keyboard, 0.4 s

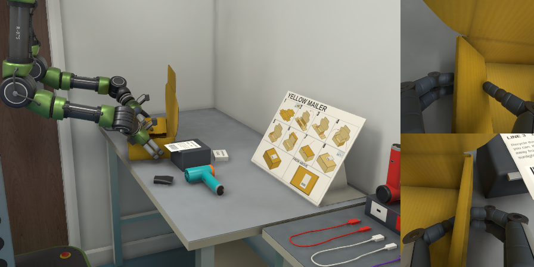R -152 613 1611, 59 77 23, 36 0 -93, 9, tips 0 -14 129, 12 12 130, -12 13 131. L -199 588 1850, 66 76 -1, 10 -10 -99, 43, tips 0 34 130, 12 -27 131, -12 -27 131. Base. Camera 1429, 0 31 95, 100 0 0

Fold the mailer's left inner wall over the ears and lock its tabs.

R> x2 L> f7 w6 i3 q2 j1 x7 index 0 7 0 middle 0 7 0
